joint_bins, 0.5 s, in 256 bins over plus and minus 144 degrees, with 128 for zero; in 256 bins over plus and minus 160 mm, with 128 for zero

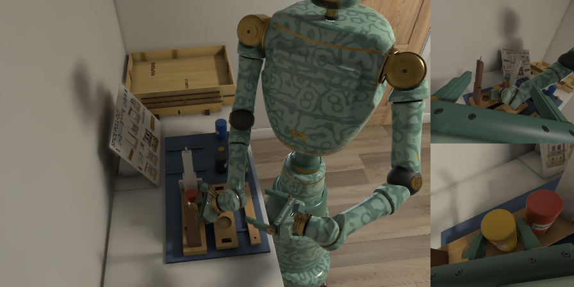R joints 22 -2 -32 43 -19 -91 -39, 448 -265 69, 32 -74 -59, -92 -40 0, 52. L joints 32 24 -42 76 -78 71 -110, 455 20 330, 0 -99 -11, -100 0 -1, 110. Torso joints 531. Base. Camera 1071 305 1250, -58 -41 -70, -55 84 -3

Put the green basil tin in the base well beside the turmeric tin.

123 127 130 139 128 120 126 120 128 128 128 128 128 128 128 255 128 128 128 128
